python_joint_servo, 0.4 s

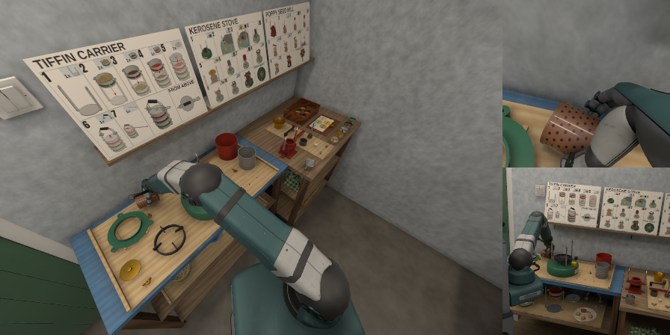R joints -48 60 73 4 34, 539 572 48, -12 37 -92, 93 36 2, 62, tips 16 6 124, 24 83 125, 7 83 125. Torso joints 624. Base. Camera 17 161 773, 65 -10 -75, -15 -99 0
arm.servo_j([-0.831, 1.048, 1.266, 0.068, 0.596])
arm.gripper.move(0.062)
arm.move_thumb(0.016, 0.006, 0.124)
arm.move_index(0.024, 0.083, 0.125)
arm.move_middle(0.007, 0.083, 0.125)
torso.move(0.624)
base.move(0.000, 0.000, 0.000)

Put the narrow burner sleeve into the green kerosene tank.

arm.servo_j([-0.835, 1.074, 1.150, 0.246, 0.214])
arm.gripper.move(0.046)
arm.move_thumb(0.015, 0.014, 0.124)
arm.move_index(0.024, 0.079, 0.125)
arm.move_middle(0.007, 0.081, 0.124)
